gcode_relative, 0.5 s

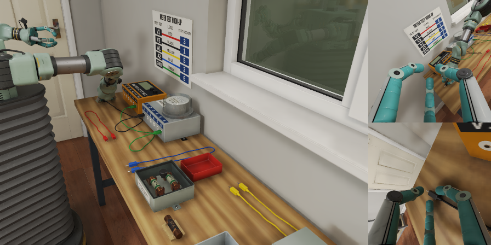R 600 91 790, 33 74 -59, -24 -54 -81, 29, tips 0 -22 147, 20 11 147, -19 11 147. L 441 234 1106, 67 -73 -14, -74 -67 0, 28, tips 0 22 147, 19 -11 146, -19 -11 146. Base. Camera -245 -1243 1397, 67 59 -45, 66 -75 0

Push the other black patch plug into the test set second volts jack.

T1 G91 G1 X0.1 Y0.7 Z-5.3 A0.0 B0.0 C0.0 S29.9
T1 M100 (middle) -0.4 1.0 -0.4
